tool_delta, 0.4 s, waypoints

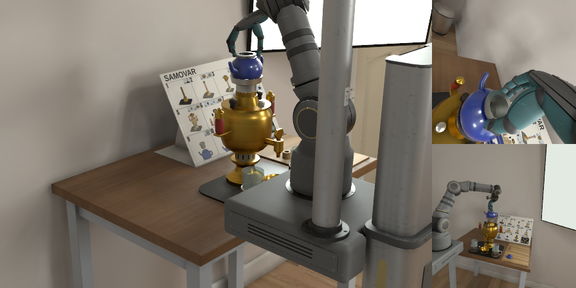R 79 354 1656, 0 100 2, -100 0 4, 49, tips 13 9 104, 17 71 105, 3 71 105. Base. Camera 730, 0 35 94, 100 1 0

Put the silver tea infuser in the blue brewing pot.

R499500505500500500485t500502500i500499500m500499500 B500500501
